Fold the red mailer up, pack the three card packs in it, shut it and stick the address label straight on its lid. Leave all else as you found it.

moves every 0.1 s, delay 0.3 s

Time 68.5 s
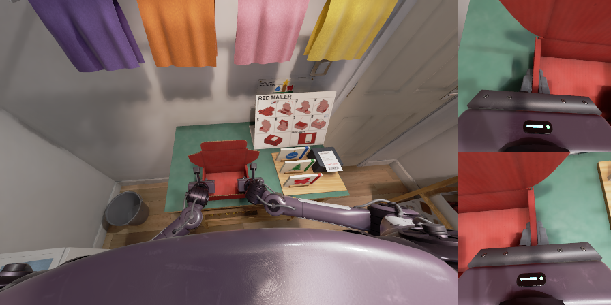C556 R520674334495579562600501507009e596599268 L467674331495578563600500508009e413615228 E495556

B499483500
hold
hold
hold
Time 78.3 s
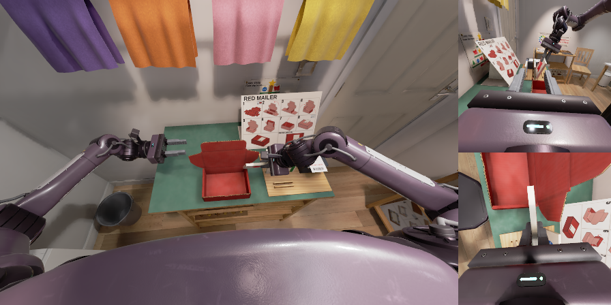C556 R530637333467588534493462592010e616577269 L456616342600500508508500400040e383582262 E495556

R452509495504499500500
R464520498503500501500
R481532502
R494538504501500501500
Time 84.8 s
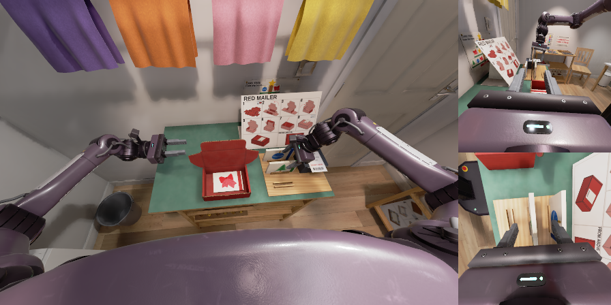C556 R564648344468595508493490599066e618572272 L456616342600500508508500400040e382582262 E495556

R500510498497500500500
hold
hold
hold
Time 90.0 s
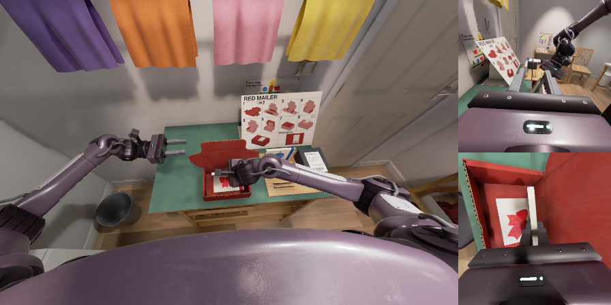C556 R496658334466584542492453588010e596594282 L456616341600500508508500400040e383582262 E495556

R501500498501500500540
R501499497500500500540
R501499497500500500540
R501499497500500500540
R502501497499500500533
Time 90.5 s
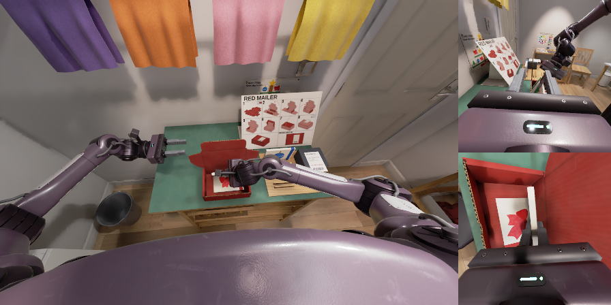C556 R496658334466584542492453588010e596593282 L456616341600500508508500400040e383582262 E495556

R501505499496500500500
R501509499493500499500
R501511495492500499500
R501513491492500500500
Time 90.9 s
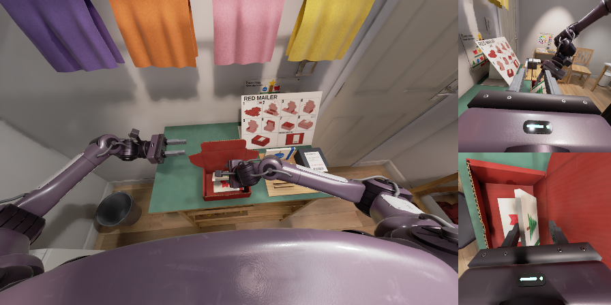C556 R496658333466584542492453588066e596594282 L456616341600500508508500400040e383582262 E495556

R502514488492500499500
R502512488491500499500
R502511488490500499500
R502507488491500499500
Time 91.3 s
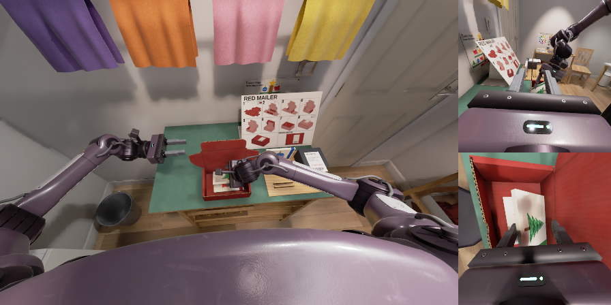C556 R496663331466589532492464593070e593595282 L456616341600500508508500400040e383582262 E495556

R501486491494500500500
R504465494
R515459497
R528464500
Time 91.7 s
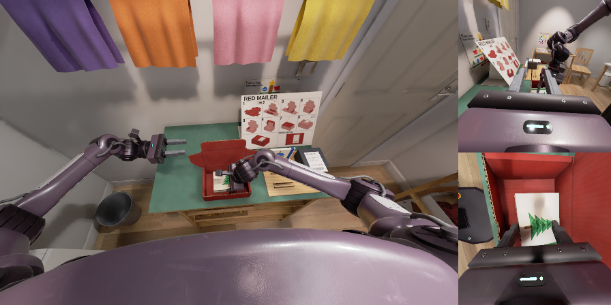C556 R497668326468593519491477597070e590597283 L456616341600500508508500400040e383582262 E495556

R541475502
R549484504
R551488505
R551488505
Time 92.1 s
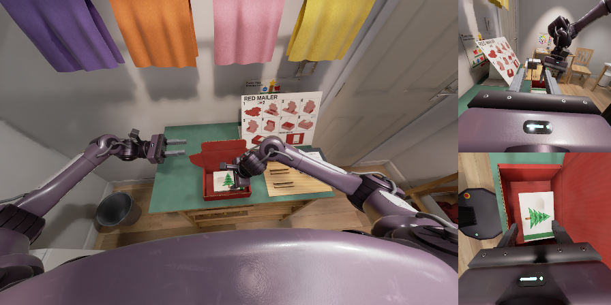C556 R503653325467593517492479597070e595593284 L456616341600500508508500400040e383582262 E495556

R551487505
R550488506
R549489510
R547490516
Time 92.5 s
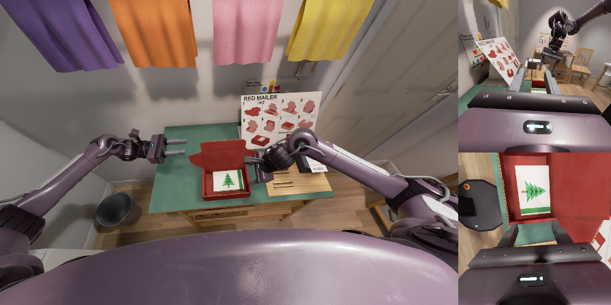C556 R524646327467593517492479597070e610582276 L456616341600500508508500400040e382582262 E495556

R540492527
R533494537
R525497543
R520499546
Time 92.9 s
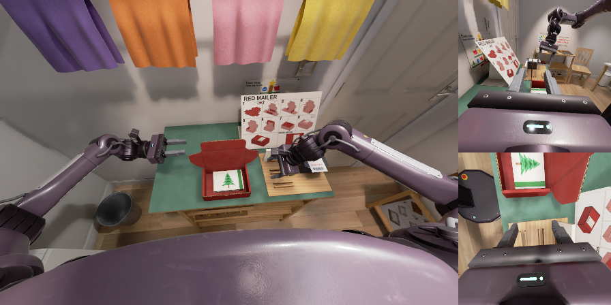C556 R546642332467593517492479597070e620569268 L456616342600500508508500400040e382582262 E495556

R517499547e481507531
R516499543
R510498526
R503499507
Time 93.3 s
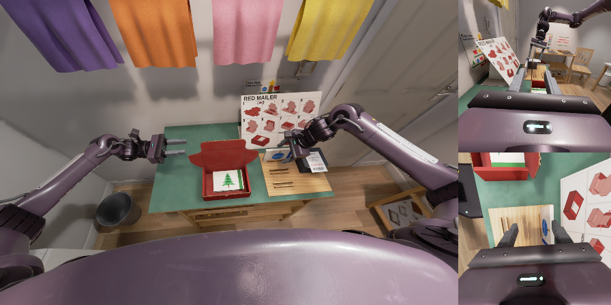C556 R558640351467593517491480598070e617571275 L456616342600500508508500400040e382582262 E495556

hold
hold
hold
hold
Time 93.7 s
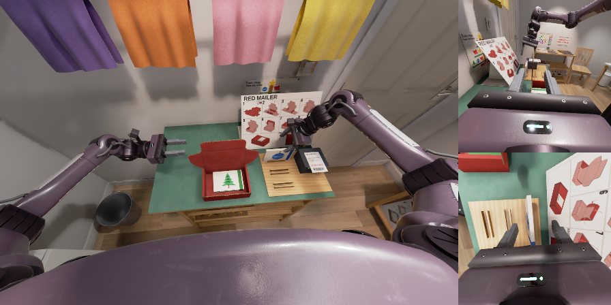C556 R563640363467593516491480598070e612572282 L456616341600500508508500400040e382582261 E495556

hold
R499500499
hold
hold
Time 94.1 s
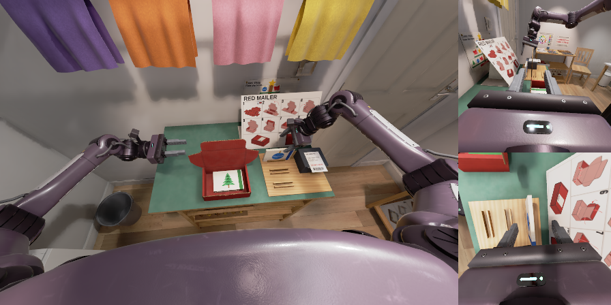C556 R563640363467593517492479597070e612572283 L456616341600500508508500400040e382582262 E495556

hold
R500499499
R500507499497501500470
R499521498492501499500e485503518
R498529498489501499500e480501525
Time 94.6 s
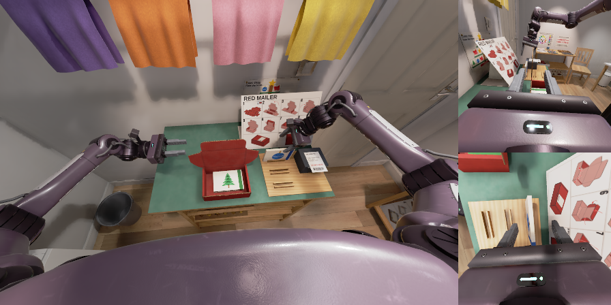C556 R562640363467593517492479597070e612572282 L456616341600500508508500400040e382582262 E495556

R499527499490501499500e481499523
R500523499492501499500e482500519
R501520498494500499500
R501514497496500499500
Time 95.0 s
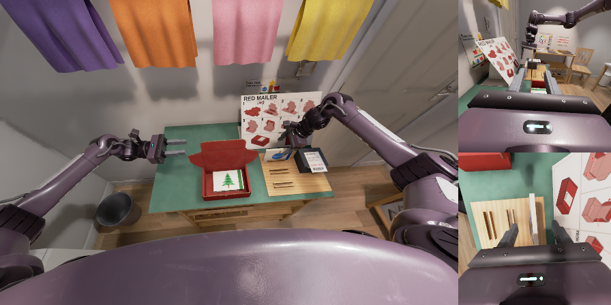C556 R562648363468594507493490599070e607573288 L456616341600500508508500400040e382582262 E495556

R500506498
hold
hold
hold
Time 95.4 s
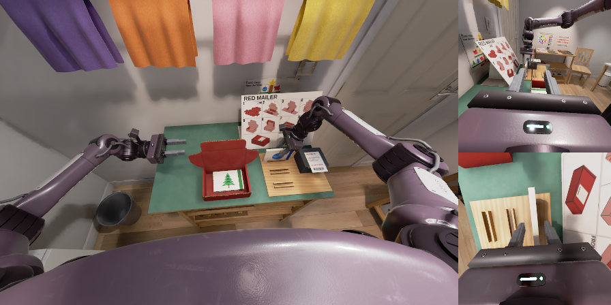C556 R562657362469595498493500600040e601573294 L456616341600500508508500400040e382582261 E495556

hold
R501499498
hold
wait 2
R500499498500500500460
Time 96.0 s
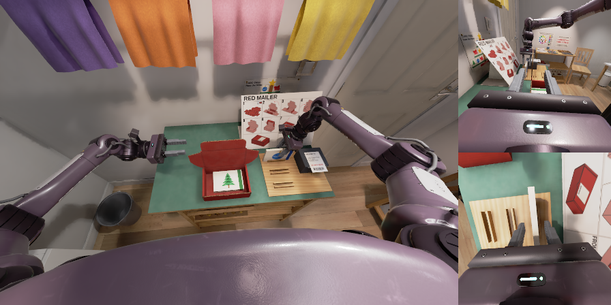C556 R562658362469595498493500600040e601573294 L456616341600500508508500400040e382582261 E495556

hold
hold
hold
hold
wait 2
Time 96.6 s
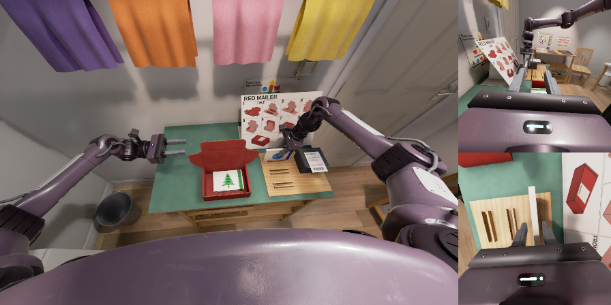C556 R562658362469595498493500600023e601573294 L456616341600500508508500400040e382582261 E495556

hold
R500491497
R499476496501500500500e508485500
R499470488504500500500e521479489
R498475475508500501500e532483472
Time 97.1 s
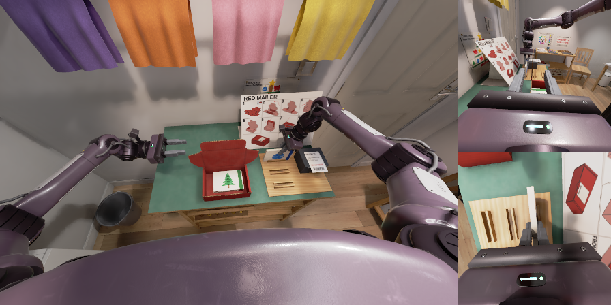C556 R562658362469595498493500600010e601573294 L456616341600500508508500400040e382582261 E495556

R496480466511499502500e534490461
R494480461513498502500
R490478459515498502500
R476481463514499502500
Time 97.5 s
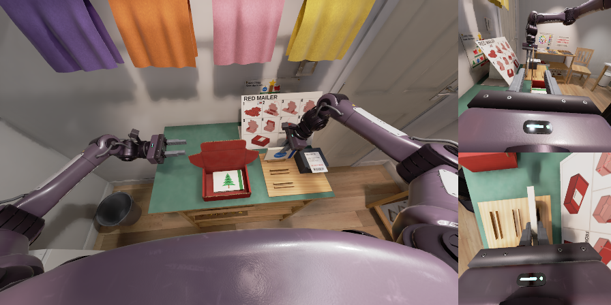C556 R562648357470595505493493600010e611567286 L456616341600500508508500400040e383582261 E495556

R461485470511499502500
R452491480508499501500
R448496488506499501500
R446498492505500501500
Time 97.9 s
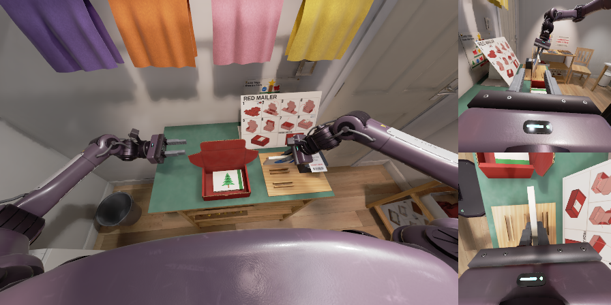C556 R556639341467591524492472596010e623558268 L456616341600500508508500400040e382582262 E495556

R446498492504500500500
R447497492504500500500
R447497491505500501500
R447498492505500501500e466525530
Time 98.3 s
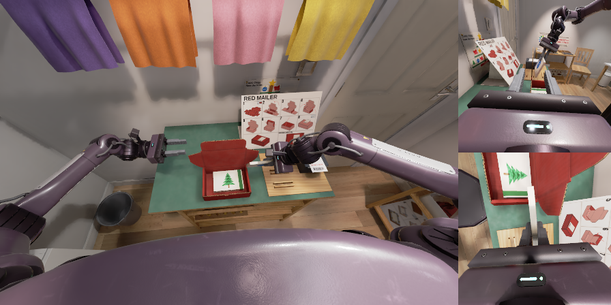C556 R534637335466588533492462592010e620565272 L456616342600500508508500400040e383582262 E495556

R448500493504500500500
R458511497503499500500
R470525501503500501500
R485532504
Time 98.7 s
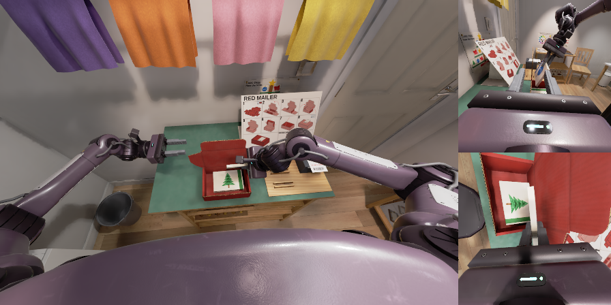C556 R510636332465586539492456590010e608577285 L456616341600500508508500400040e382582262 E495556

R497531505
R502526504
R502521502
R502512501
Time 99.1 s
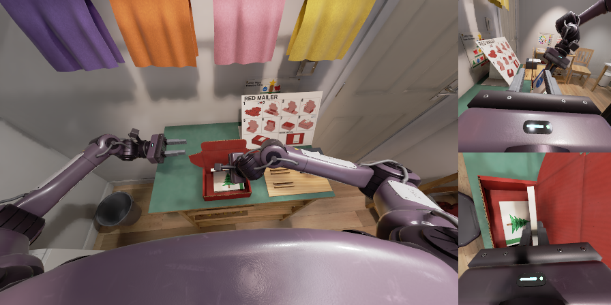C556 R496646332465584542492453588010e597586289 L456616341600500508508500400040e383582261 E495556

hold
hold
hold
hold
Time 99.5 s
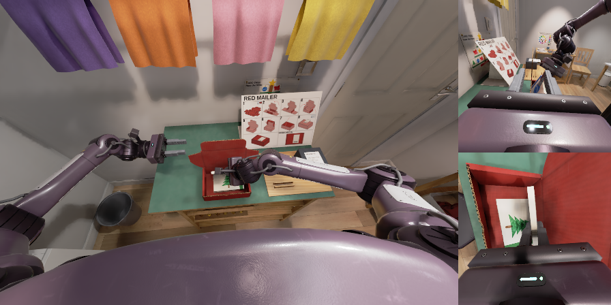C556 R496655334465584542492453588010e597588287 L456616341600500508508500400040e383582262 E495556

hold
R502499500
hold
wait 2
R501499498500500499540
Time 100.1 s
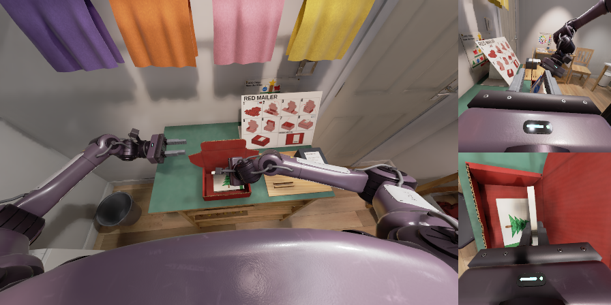C556 R496655334465584542492453588010e597588287 L456616341600500508508500400040e383582262 E495556

R501499498500500499540
R500499497500500500540
R501500497500500501540
R501500497500500500540
R501500497500499500534
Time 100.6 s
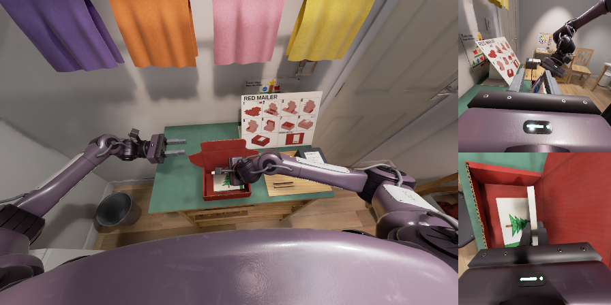C556 R496655334466584542492453588014e597588288 L456616341600500508508500400040e383582262 E495556

R501504498497499500500
R501509498493500499500
R501512495492501499500
R501513491492500500500
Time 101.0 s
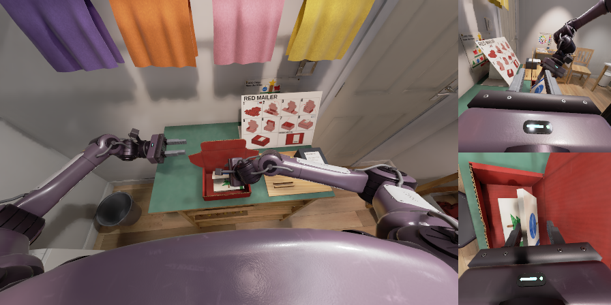C556 R496655333465585541491454588050e597588287 L456616341600500508508500400040e383582262 E495556

R502513489491500499500
R503512489491500499500
R502511488491500499500e493500505
R502506488491500499500
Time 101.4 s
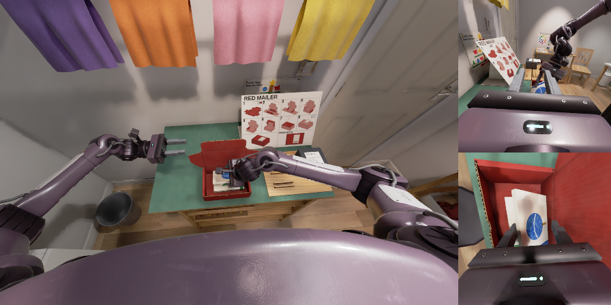C556 R496661330466589530491465593070e594590288 L456616341600500508508500400040e383582262 E495556

R503485491494500500500
R507464493497500501500
R521461497497500504500
R536468501495501507500
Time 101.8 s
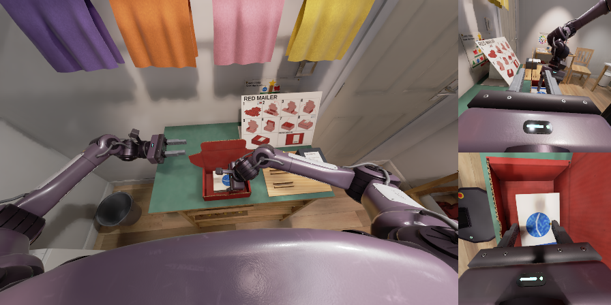C556 R497664326467593517491479597070e591590290 L456616341600500508508500400040e383582262 E495556

R546475503493501509500
R549480504493501510500
R549481505493501511500
R549481506493500511500
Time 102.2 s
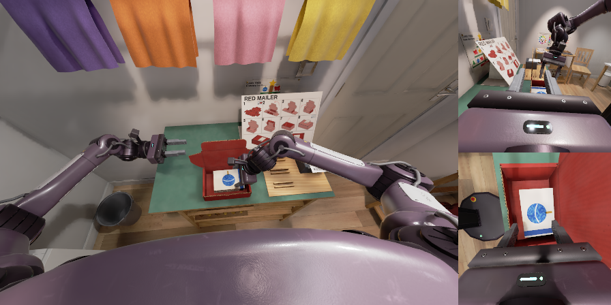C556 R508649325461591512493484598070e601584287 L456616341600500508508500400040e383582262 E495556

R547481509493500512500
R542481513493500513500
R529483523494498515500
R515485534496497518500
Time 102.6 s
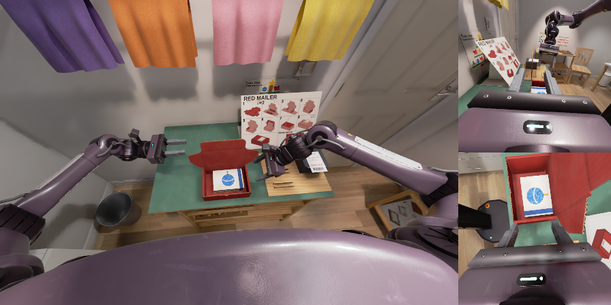C556 R529641328446584503496494600070e616571275 L456616341600500508508500400040e382582262 E495556

R502487541498496519500
R494490540499496517500
R494494524499498510500
hold
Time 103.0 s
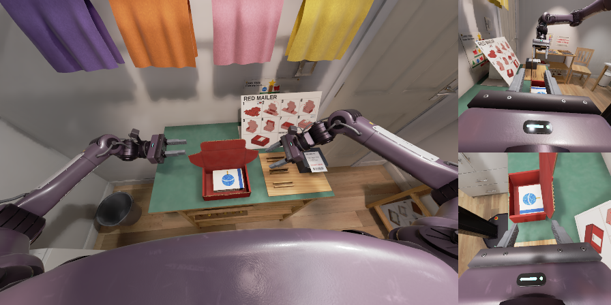C556 R540634341427568496494500600070e618568274 L456616342600500508508500400040e382582262 E495556

hold
R500499497
R498501498501500500466 L503499498
R488508497502500500500 L514500500501499500500
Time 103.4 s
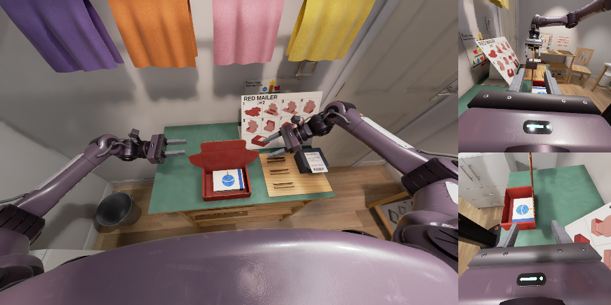C556 R539632349419559492491500600070e612572282 L456616341600500508508500400040e383582261 E495556

R478514494502500500500 L526499500502499500500
R476515494 L529498500502499500500
R479513495501501500500 L527498500
R481513496 L524499499
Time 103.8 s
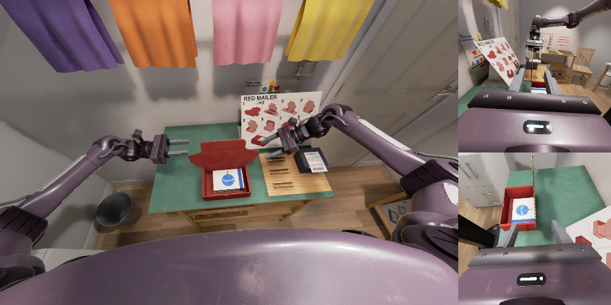C556 R535634349419559493491498600070e611573282 L460616341600500509509501400040e383583261 E495556

R483513497 L520499500
R489507499 L511499500
R496502499
L500499499
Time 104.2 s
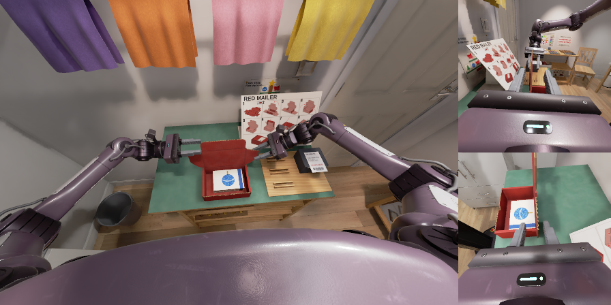C556 R526641347419559495491497600036e609577283 L472616342600500509509502400040e386588261 E495556

R500499498
hold
hold
L500500498
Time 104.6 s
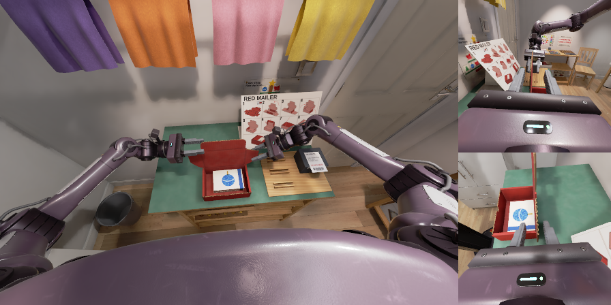C556 R524642347419559495491497600036e607579283 L474616342600500509509502400040e388589261 E495556

R499499499
Re499497504
L499499498
hold
L500499498
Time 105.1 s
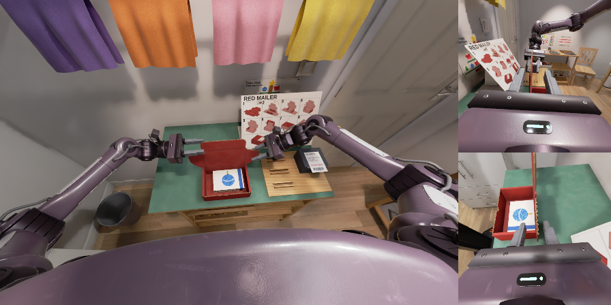C556 R524642347419559495492497600036e607579283 L474616342600500509509502400040e388589261 E495556

R500500498500500500464 L500499498501500500460
L500499499
L500499499500500500500
R500499499
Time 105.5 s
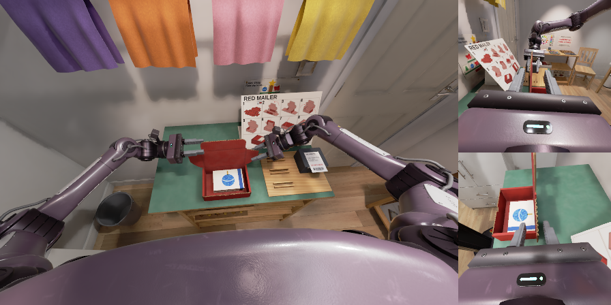C556 R524642347419559495491497600036e608578284 L474616342600500509509502400040e388589261 E495556

hold
hold
hold
hold
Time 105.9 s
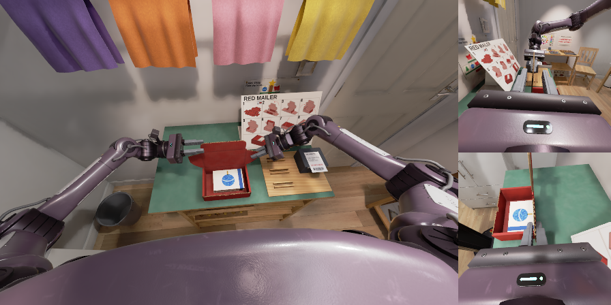C556 R524642347419559495492497600003e608578283 L474616342600500509509503400023e387589261 E495556

L501500495508500501500
L501501490522500502500
L501502486531500503500
L502504485534500503500
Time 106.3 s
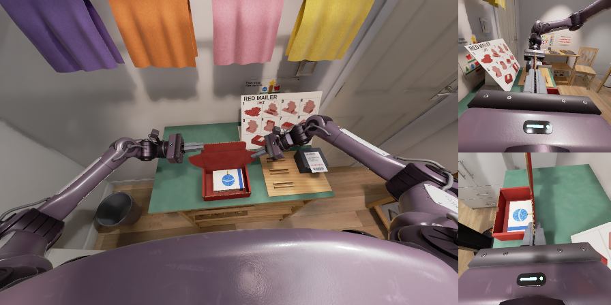C556 R524642347419559495491497600002e608578283 L474616342600500509509504401002e387589261 E495556

L502506486535500503500
L501508488535500504500
L501509489535500504500
L501510491535500504500
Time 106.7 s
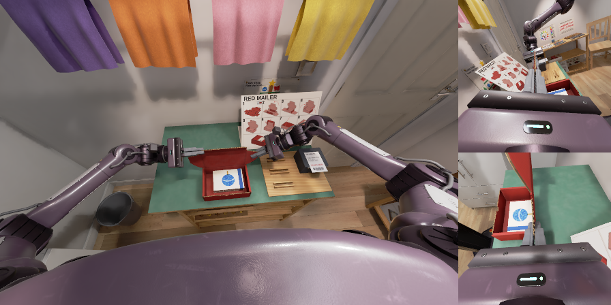C556 R524642347419559495491497600002e608578284 L474617337600500509508548413002e384587258 E495556

L501511492535500504500
L501512493535500504500
L501513495535500503500
L500513497535500503500
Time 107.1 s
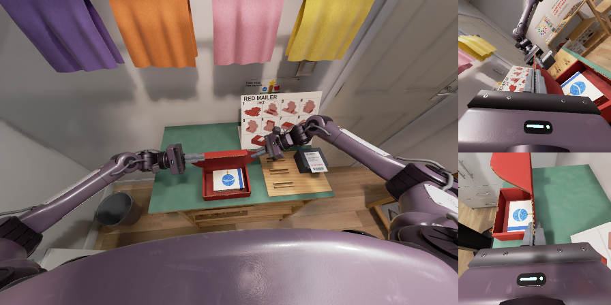C556 R524642347419559495492497600002e608578284 L475622332600500509505586449002e382585256 E495556

L500513499535500504500
L500513501535499504500
L500512502535499503500
L500511504535499503500
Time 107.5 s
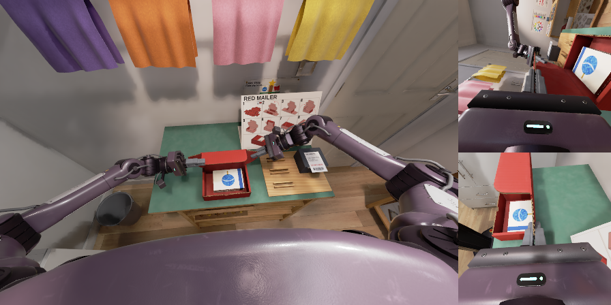C556 R524642347419559495492497600002e608578284 L475628331600500509500600500002e382584257 E495556

L500510506535499504500
L500509507535499503500
L500508508535500503500
L499507510535500503500
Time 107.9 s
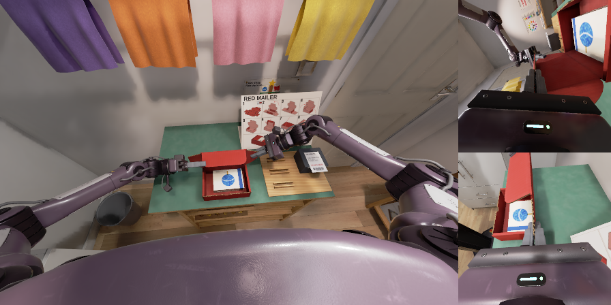C556 R524642347419559495492497600002e608578283 L474634332600500509496586550002e383583261 E495556

L500505508528499502500
L500502504515499501500
L500497498499499499500
L501494492483500498500
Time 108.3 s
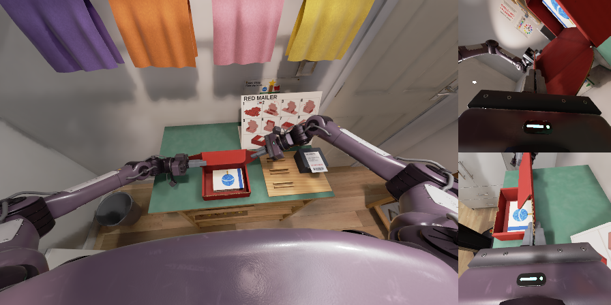C556 R524642347419558495492497600002e608578283 L474638336600500509492550586002e385583266 E495556

L501492489472500496500
L501490489467500496500
L501488490465500496500
L501486491465500496500
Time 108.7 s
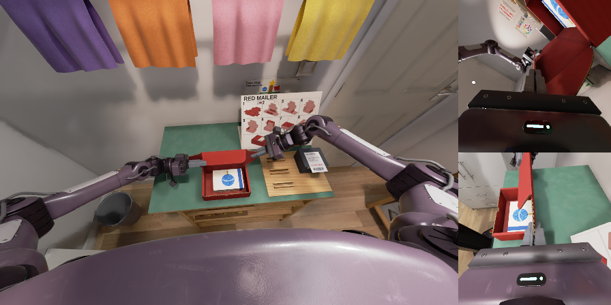C556 R524642347419558495492497600002e608578283 L474637335600501509492560580002e385583266 E495556

L501487493467499496500
L501488495471499496500
L500491497479500497500
L500495498
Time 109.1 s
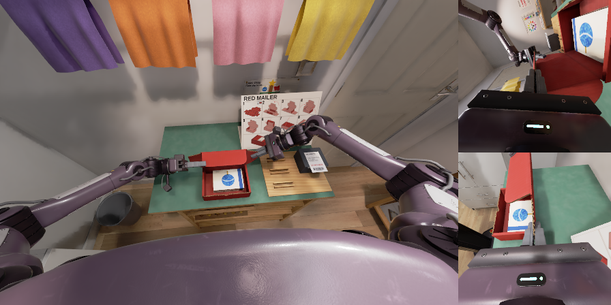C556 R524642347419558495492497600002e608578283 L475632331600501509496593537002e383583261 E495556

hold
hold
L501497499496500499538
L500495499492500499500
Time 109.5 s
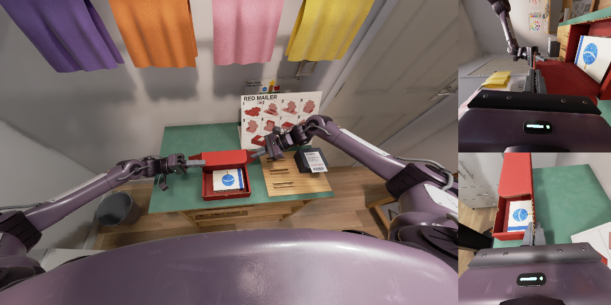C556 R524642347419559495491497600002e608578284 L475629331600500509499599513002e382583258 E495556

L500495499491500499500
L498495498490500499500
L493495497489500499500
L488495498489499499500
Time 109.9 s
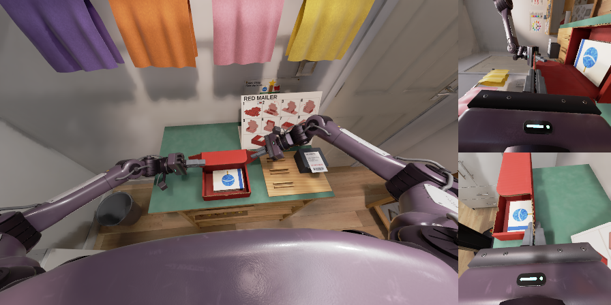C556 R524642347419559495492497600002e608578284 L475628331600500509499600505005e382583258 E495556

L481494498486500498500
L475492498482500498500
L469490499477500498500
L464489499471500497500
